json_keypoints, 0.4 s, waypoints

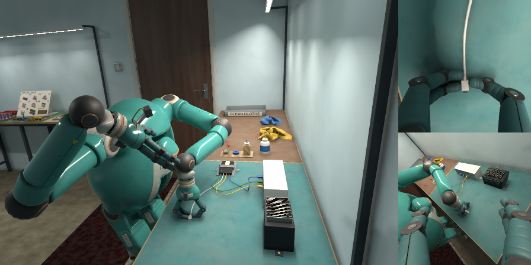R 331 -333 367, 29 73 -61, 73 -59 -35, 126, tips 0 -75 146, 12 74 147, -12 74 147. L 306 -149 -2, 0 0 -100, 98 22 0, 9, tips 0 15 129, 12 -9 130, -12 -13 130. Base. Camera 701 -926 631, -37 87 -31, 93 37 -7
{"right": {"points": [295.8, -421.2, 441.1, 277.6, -290.5, 392.9, 384.6, -376.1, 342.0], "thumb": [0.0, -74.9, 145.6], "index": [11.5, 73.6, 146.7], "middle": [-11.5, 73.6, 146.7]}, "left": {"points": [305.5, -148.8, 118.3, 320.0, -145.5, -1.6, 292.1, -151.7, -1.7], "thumb": [0.0, 14.9, 128.6], "index": [11.5, -9.0, 129.8], "middle": [-11.5, -12.6, 129.6]}, "base": [0.0, 0.0, 0.000]}

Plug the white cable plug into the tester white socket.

{"right": {"points": [295.5, -421.1, 442.4, 277.1, -290.6, 393.9, 384.2, -376.0, 343.1]}, "left": {"points": [306.2, -148.6, 115.8, 320.5, -145.0, -4.1, 293.1, -151.1, -4.3], "thumb": [0.0, 16.4, 129.1], "index": [11.5, -4.2, 130.9], "middle": [-11.5, -14.0, 130.1]}, "base": [-0.5, 0.2, 0.000]}
